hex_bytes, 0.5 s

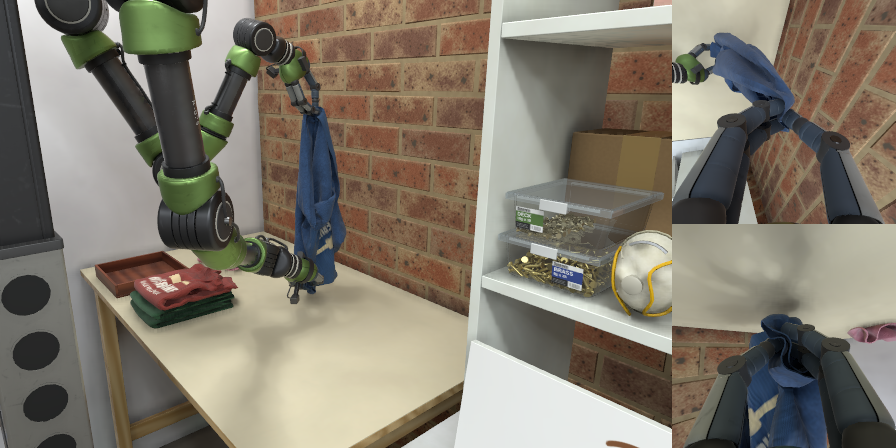R -76 520 1265, 14 60 79, -99 3 15, 0, tips 0 -6 146, 12 6 147, -12 5 147. L -58 58 1304, 38 87 31, 53 -48 70, 0, tips 0 5 146, 12 -6 147, -12 -4 147. Base. Camera 587, 0 27 96, 100 0 0

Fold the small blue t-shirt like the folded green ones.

74B66C45187C90E749FED8008008008008008008008008008F7734899855813803FFF800800800800800800800800800800800800
